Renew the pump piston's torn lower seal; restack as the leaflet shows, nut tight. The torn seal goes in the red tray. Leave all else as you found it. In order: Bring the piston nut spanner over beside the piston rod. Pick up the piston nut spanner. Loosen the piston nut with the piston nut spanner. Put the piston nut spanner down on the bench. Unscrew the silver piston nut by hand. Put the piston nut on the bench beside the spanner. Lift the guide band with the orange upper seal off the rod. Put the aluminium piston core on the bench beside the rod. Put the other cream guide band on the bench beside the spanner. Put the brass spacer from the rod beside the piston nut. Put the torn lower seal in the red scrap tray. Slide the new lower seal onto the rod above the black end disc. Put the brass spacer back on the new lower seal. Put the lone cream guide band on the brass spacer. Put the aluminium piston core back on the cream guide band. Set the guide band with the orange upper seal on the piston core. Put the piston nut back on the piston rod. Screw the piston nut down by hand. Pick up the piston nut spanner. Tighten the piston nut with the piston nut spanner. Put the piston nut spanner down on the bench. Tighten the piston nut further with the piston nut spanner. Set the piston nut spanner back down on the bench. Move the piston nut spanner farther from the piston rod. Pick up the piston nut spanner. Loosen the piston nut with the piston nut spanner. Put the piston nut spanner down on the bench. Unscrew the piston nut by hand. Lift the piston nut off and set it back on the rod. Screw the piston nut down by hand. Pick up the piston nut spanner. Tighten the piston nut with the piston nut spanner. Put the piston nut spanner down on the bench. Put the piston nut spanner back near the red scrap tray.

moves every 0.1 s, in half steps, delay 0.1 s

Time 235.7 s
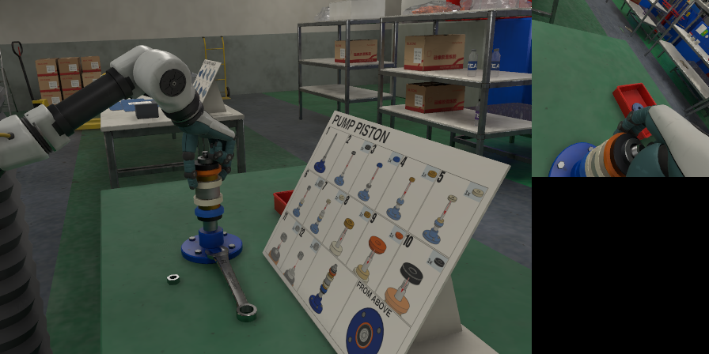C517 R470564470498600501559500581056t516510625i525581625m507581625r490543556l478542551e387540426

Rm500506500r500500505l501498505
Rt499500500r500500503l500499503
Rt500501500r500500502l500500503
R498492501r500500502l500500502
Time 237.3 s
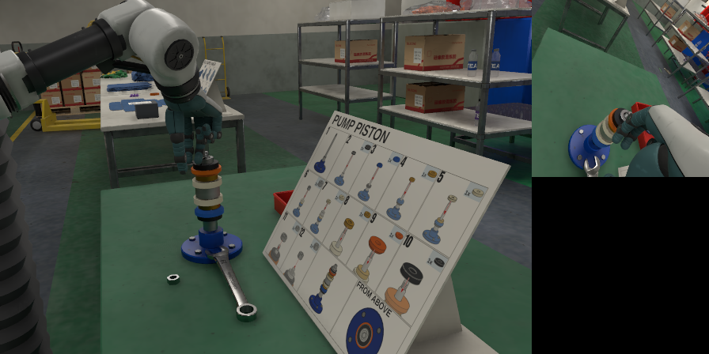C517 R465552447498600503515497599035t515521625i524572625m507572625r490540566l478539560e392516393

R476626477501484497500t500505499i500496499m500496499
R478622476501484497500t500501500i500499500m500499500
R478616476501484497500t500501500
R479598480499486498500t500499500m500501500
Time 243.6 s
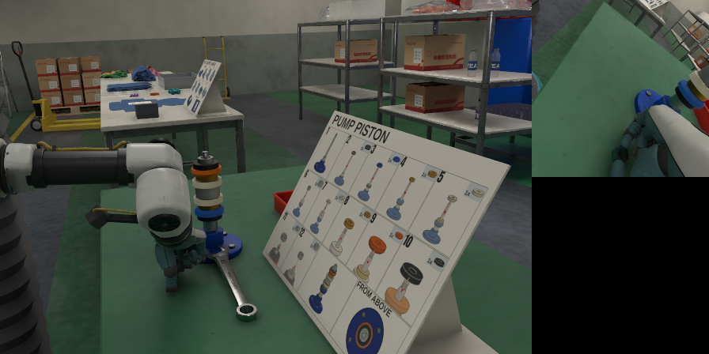C517 R458603439500600504496496600006t518531606i518561608m506544570r490540562l479539556e386533409

R498452501
R498448501m500500497r500501498l500500498
R498458501
R498474501
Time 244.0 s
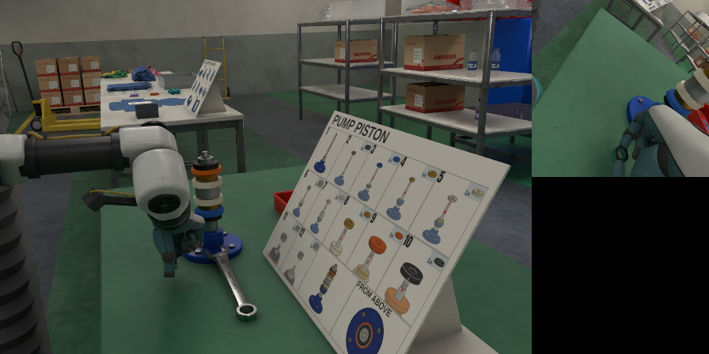C517 R457595439500600504496496600006t518531606i518561608m506544566r490541559l479540554e385531405

R499488503m500501499r500501499l500501499
hold
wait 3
R500496500
hold
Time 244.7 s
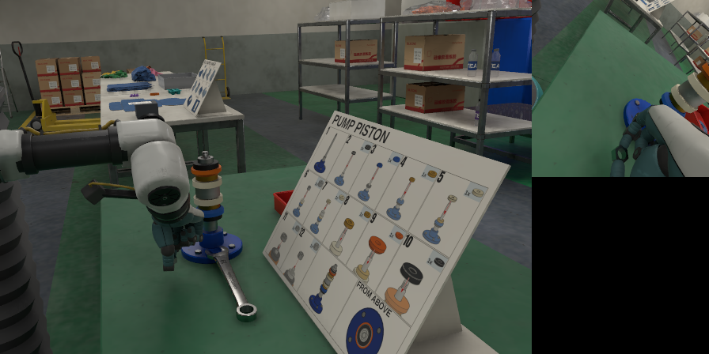C517 R457593439500600505496495600006t518531606i518561608m506544565r490542558l478541553e385530403

hold
hold
R502480506500504500500
R506458509500506500500
R513424516499512498500
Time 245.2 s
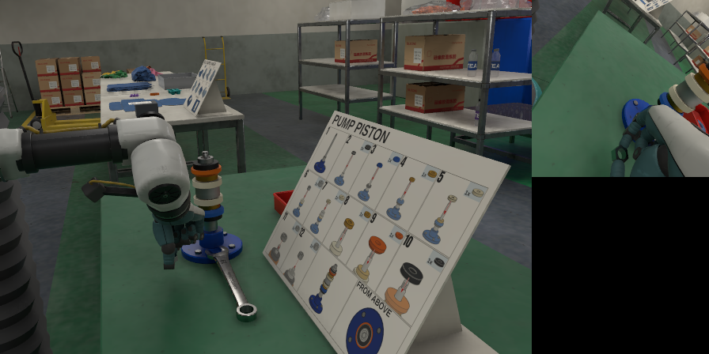C517 R458591439500600505498495600006t518531606i518561608m506544565r490542558l478541553e385530403

R516396524500516500500
R520376529500518500500
R525368531498520501500
R531374540498526501500
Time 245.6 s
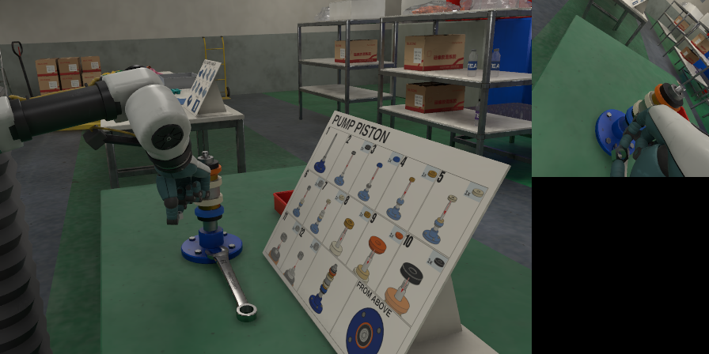C517 R461572443501600504508496600006t518531606i518561608m506544565r490542558l478541553e385523396

R536386553501536502500
R539408573501548502500
R538430591500556500500
R527462597498558501500
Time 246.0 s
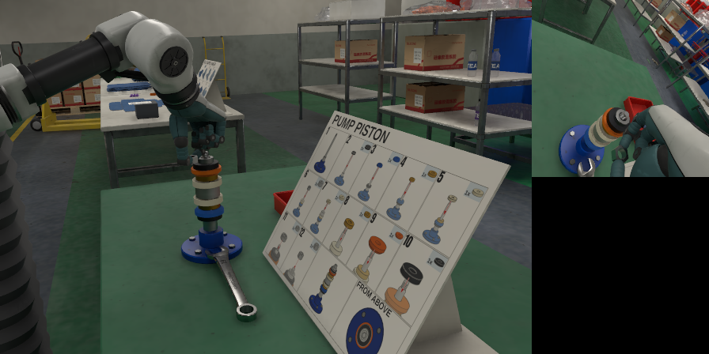C517 R469551454501600504534496594006t518531606i518561608m506544565r490542558l478541553e391521397

R511490588498550501500
R500508560500534500500
R496512529500518500500
R497510508
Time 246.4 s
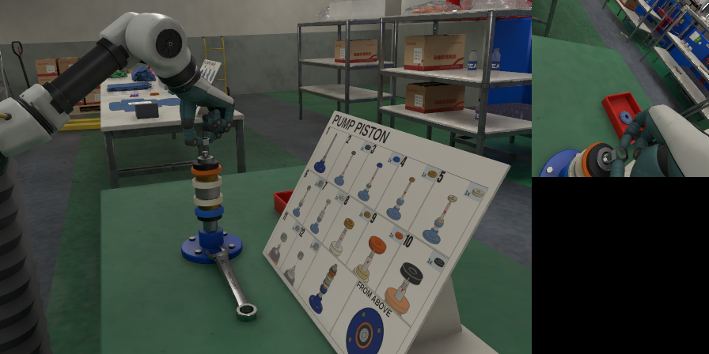C517 R471549469501600503560497580006t518531606i518561608m506544565r490542558l478541553e391535419

hold
hold
hold
hold
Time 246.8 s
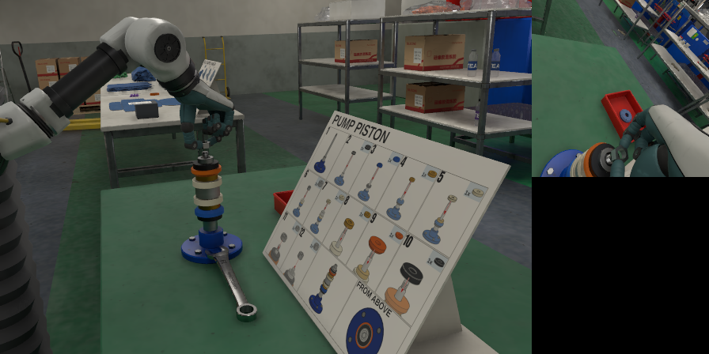C517 R471551469501600503561497579006t518531606i518561608m506544565r490542558l478541553e390536421

hold
R498498501
R500500500
R500504500
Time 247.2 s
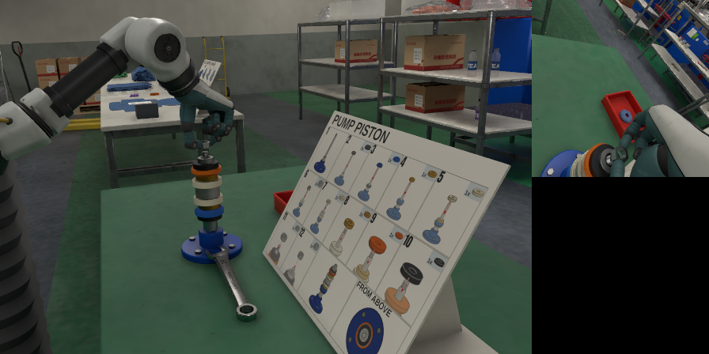C517 R471551469501600503561497579006t518531606i518561608m506544565r490542558l478541553e390536421

R498506501
R496508501
R497508503
R499508503
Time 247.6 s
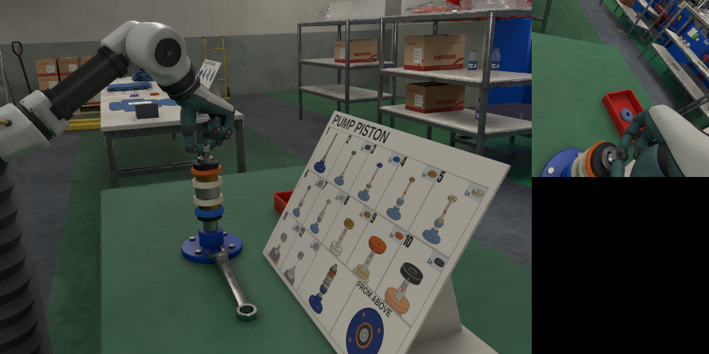C517 R471553469501600503561497579006t518531606i518561608m506544565r490542558l478541553e390537421

R499506503
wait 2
Ri500496499
Rt500501500i500499500
Rt500499500i500501500
Rt500496501i500503500
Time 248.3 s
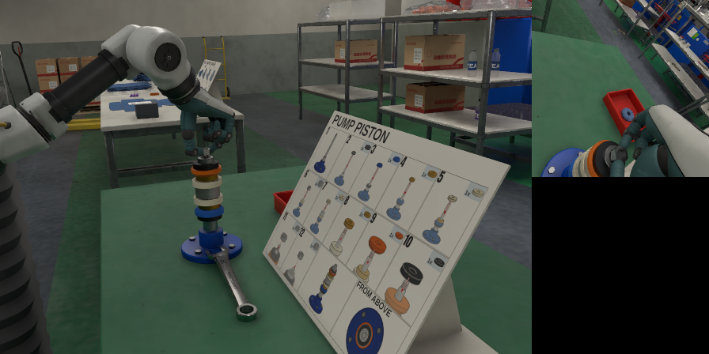C517 R471554469501600503561497579007t518531607i518562608m506544565r490542558l478541553e389537422

Rt500494501i500505500
Rt499491501i499508500m500499504r500500502l500500502
Rt499496499m500500506
Ri499503499m500500506r500499506l500499505
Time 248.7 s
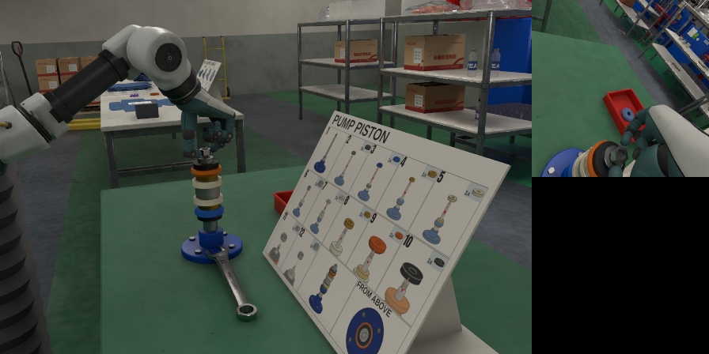C517 R471554469501600503561497579018t517523608i517569608m506544567r490542559l478541554e389537422

Rm500500505
Rt500501500r500499505l501499504
Rm500500502
hold
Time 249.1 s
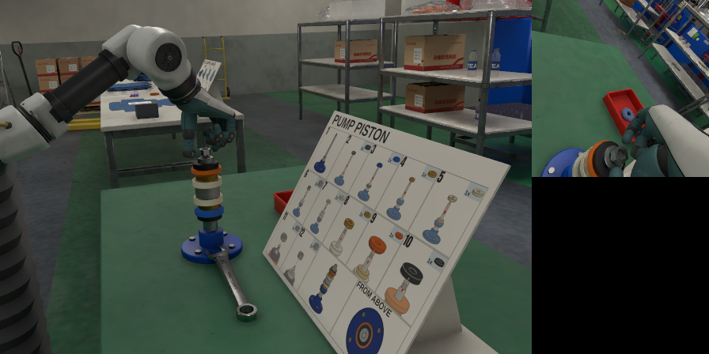C517 R471554469501600503561497579018t517523606i517570607m506544573r490540565l479539559e389537422

Rm500500501
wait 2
R496488501
R496478501
R496458501498500501500
R495446504496500501500
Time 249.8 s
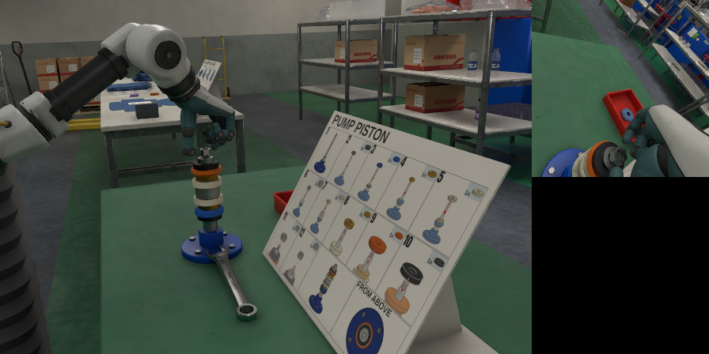C517 R471553469501600503561497579018t517524607i517570607m506544574r490540566l479539559e389537422

R495444504496500500500
R495456504496500500500
R496474501
hold
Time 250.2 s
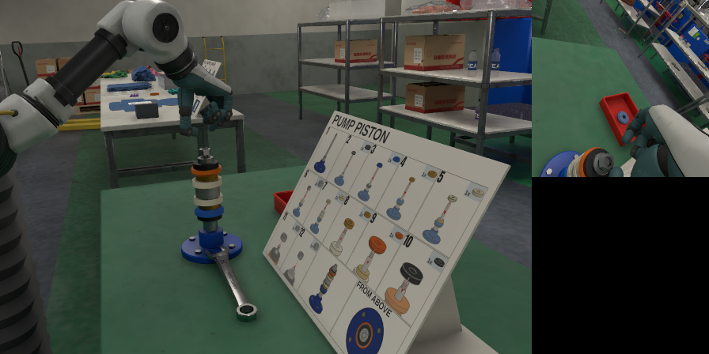C517 R470543469501600500561499580018t517524607i517570607m506544574r490540566l479539559e393535422

hold
hold
Rt500499501i500501503m500500501
Rt501494509i500508511m499501512
Rt501482516i501522516m498512532
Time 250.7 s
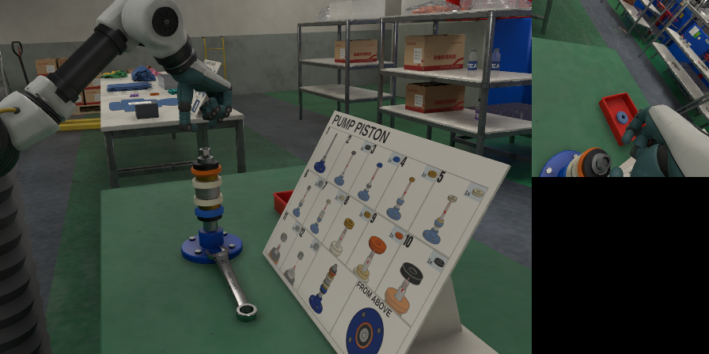C517 R470542469501600500561500580019t517523608i517571610m506544575r490540566l479539559e394534423

Rt501472515i505529513m499541546
Rt498473507i506521505m501554535
Ri505508500m502542516
Rt498492499i503504499m502526502
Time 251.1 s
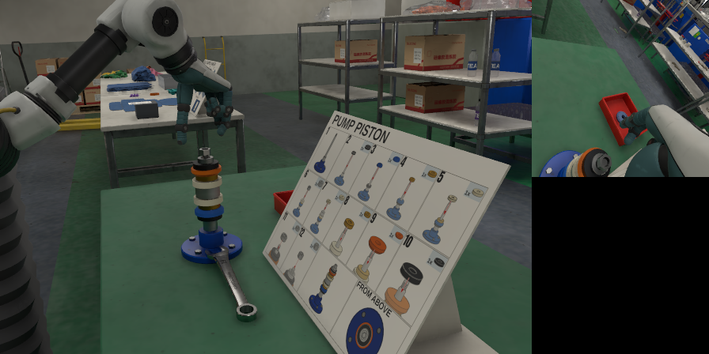C517 R470542469501600500561500580088t517493624i522601626m505590625r490540566l479539559e394534423

Rt499497499
hold
Rt500502500i500498500m500499499
R499498503t500513502i500488501m500488500
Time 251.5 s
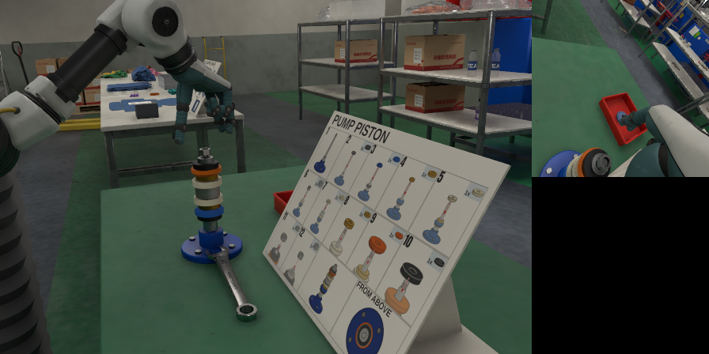C517 R470542469501600500561500580096t515488623i524605625m507606626r490540566l479539559e394534423

R499498503500498500500t500516501i500489500
R499500503500496500500t499514501i500493499m500488500
R498502501500494500500t499511500i500492499m500489500
R498504501500492500500t500513500i500489500m500488500
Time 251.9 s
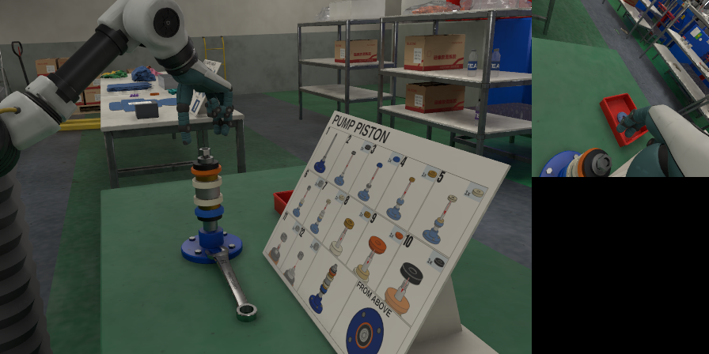C517 R470543469500600500559500581071t515505625i523591625m507592626r490540566l479539559e394534423

R498504501500492500500t500512500i500488500m500488500
R497504503500492500500t500510500i500488500m500488500
R497502503500494500500t500509500i500488500m500487500
R497504503500494500500t500509500i500488500m500488500
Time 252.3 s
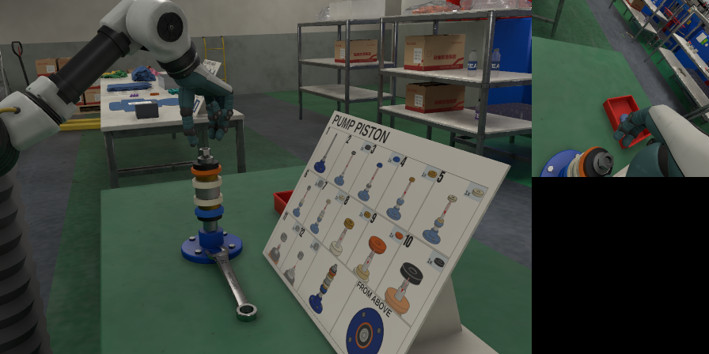C517 R470544469500600500555500584041t515519625i523576626m507576626r490540566l479539559e394534422

R498504501500494500500t501505499i500496500m500496499
R498504501500492500500t500500499i500498500m500498500
R498502501500492500500t500507498i500496499m500496499
R498502501500492500500t502521494i499488497m499488496r500500497l500500498
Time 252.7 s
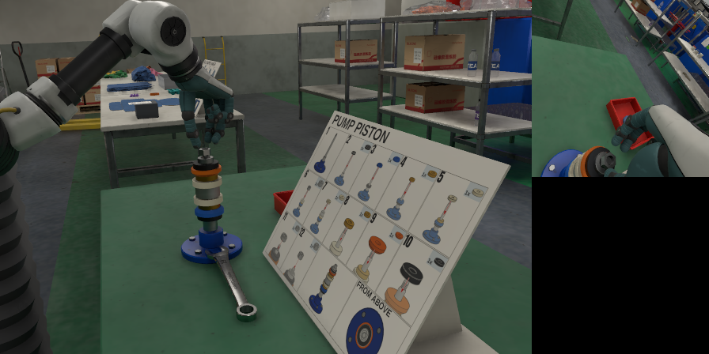C517 R470546469500600500550500586026t515526624i524567625m507567625r490540566l479539559e394534421

R498504501500494500500t500502501i500499500m500499500r499500500l500500501
R499504503500494500500t500505499i500497499m500497499r500500499l500500499
R499504503500492500500t499490503i501505501m500505502r500500501l500500501
R497502503500492500500r500500501
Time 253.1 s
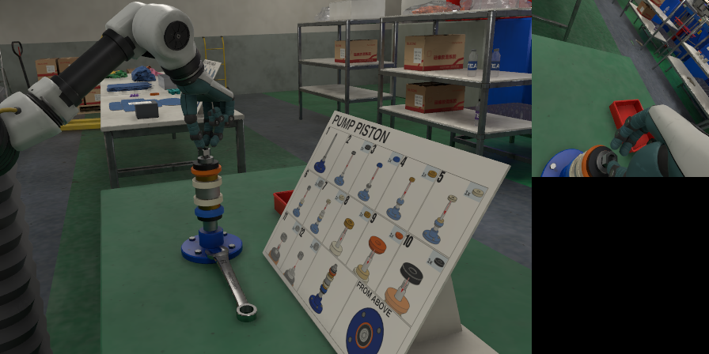C517 R470547469500600500547500588012t516535623i523562624m506562624r490540565l479539559e395533421

R498504501500494500500
R498506501499496498500
R498510501t500503500i500499500m500498500
R496510501500498500500t500505500i500497500m500495500
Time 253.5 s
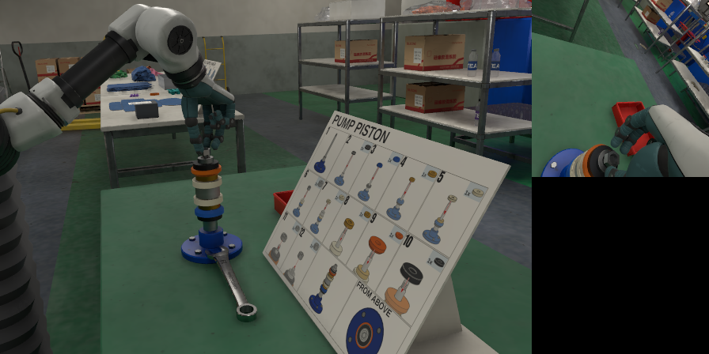C517 R471548469500600500543500590022t515528624i524565625m506565625r490540566l479539559e395533421

R496506501i500497500
Rt500500499i500497500
R499500503t500507498i499499500m500499499r500500499
Rt501515495i499496498m500495497r500500497l500500497
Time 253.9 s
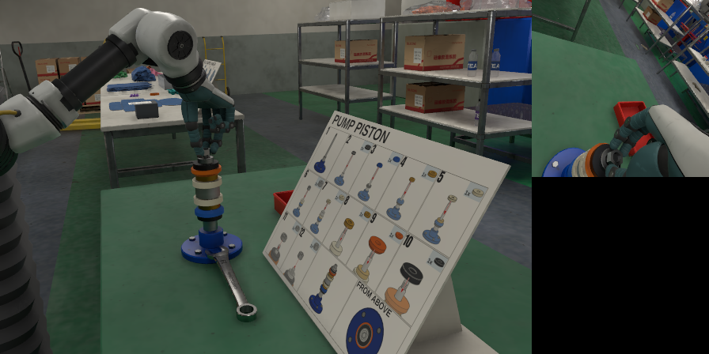C517 R470550469500600500543500590016t515530624i524562625m506561625r490540566l479539559e394534421

Rt502522493i498492497m500492496l501500497
Rt502523491i499491497m500491496r500500497
Rt502523491m499490496r500500497l501501498
Rt502522492m499491496l501500498
R500498504500512500500t502520493i498493498r500500497l500500498
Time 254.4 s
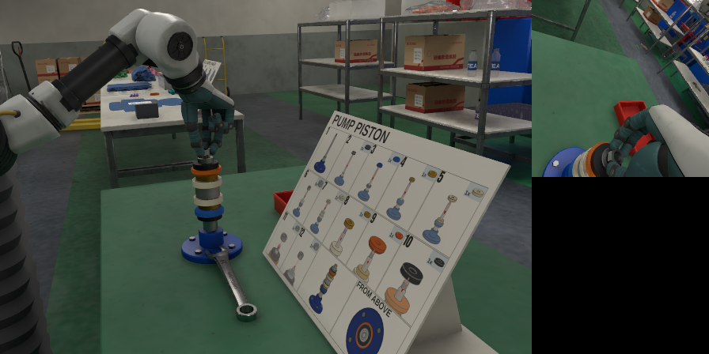C517 R470550469500600500543500590012t516534624i524561624m506560624r490540561l479540556e394534421

R500498504500550500500t501519493m500492497l500500498
R500498504499588498500t501517494i499494498m500493497r500501497l500500498
R500498504499608498500t501516495i499495498m500494498l500501498
R500498504499610498500t501515495r500501498l500501498
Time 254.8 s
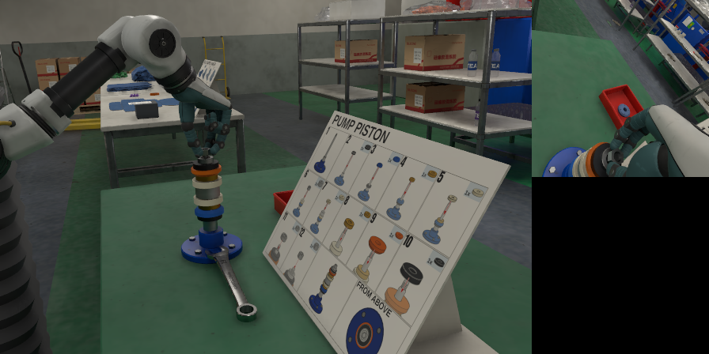C517 R470550469500600500573500569012t515533624i524561624m505560624r490540558l479540553e390538425

R501498504500610500500m501495498
R501498504498612501500t501514496i499496499r499501499l500501499
R501498502498612501500
R501498502497604499500t501511496i499497499m500496498
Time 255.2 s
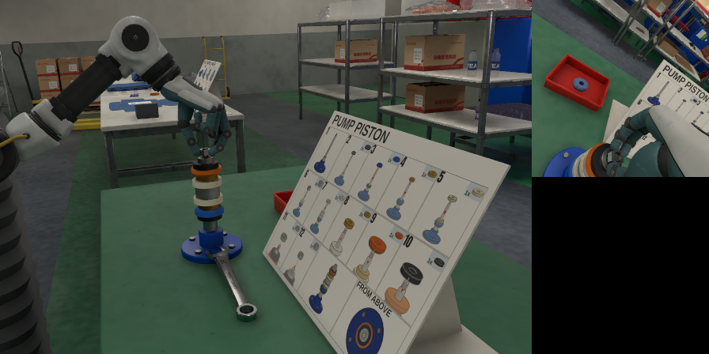C517 R470550469500600500600500502013t515533624i523561624m506561625r490541557l478541551e382545448

R501496502497562499500t501504499i500499500m500498500r501500500
R501496502497510499500t501499500i500501500m500501500l500499500
R500496500500452500500t501497500i500503500m500503500
R500496500500412500500i500504500
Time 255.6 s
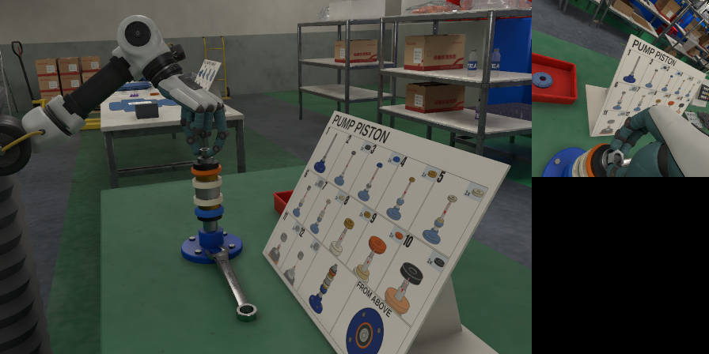C517 R470550469500600500598500478017t515530624i523562624m506562625r491541557l478541551e381544459

R497496499500392500500t500499500i500501500
R498496501500388500500i500499500
R496496501502390499500
R497494503502390499500t500499500i501500500m500501500r499499502l501500501
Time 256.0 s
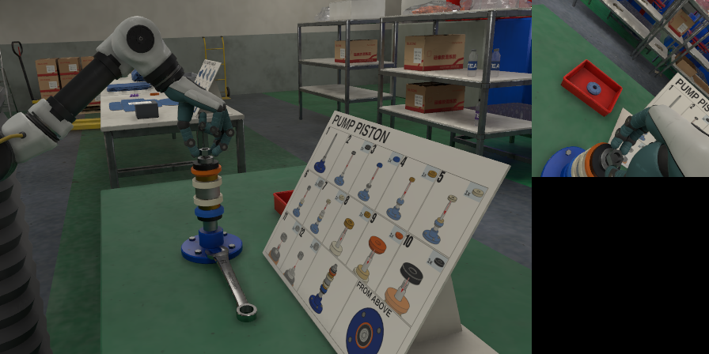C517 R471550469500600499592501540020t515529624i523563624m506564625r491541557l478541551e383544442

R497496503503390501500i500502500m500502500r500497503l501499503
R497496503503384501500i500502501r500499506
R499496503503378501500t500505500i500498501m500496500r500500508l500499507
R499494503503376501500
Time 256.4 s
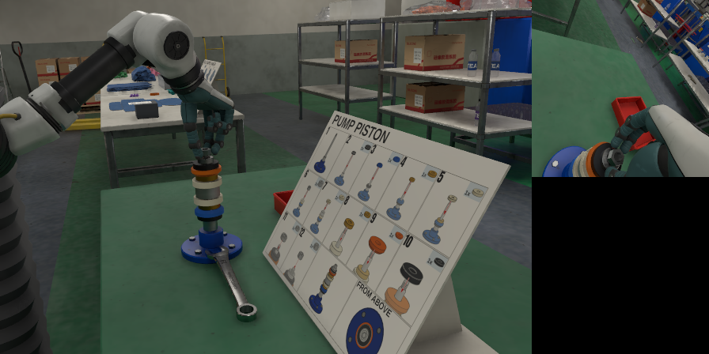C517 R470550469500600499539501592023t515528624i524565625m506566625r491539562l479539554e393535423

R499494503503390501500i500496500
R499494503502442499500t500505499r500501500
R496496501500502500500t501513496i499493498m500496498r500500497l501500498
R496496500499566498500t501519494i498492497m499493497
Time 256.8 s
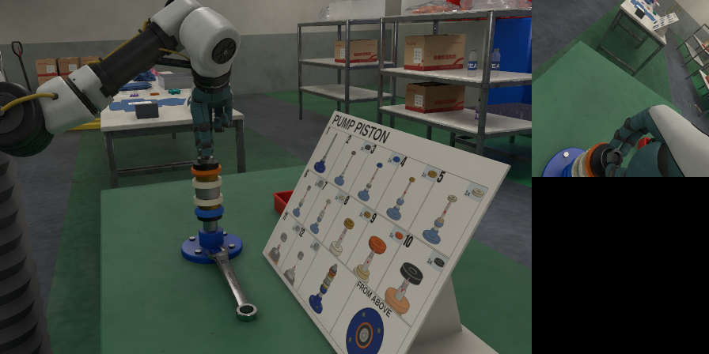C517 R471550469500600500483500599015t516531625i524562626m506561625r490540566l478539559e405527428

R496496500500604500500t501515495m499495498r500500497l501500497
R496494501500622500500r500500497l501500497
R498494505500622500500t504511497m500498500r500500497
R498494507499618498500t504510497i499492498r500500497l500500498
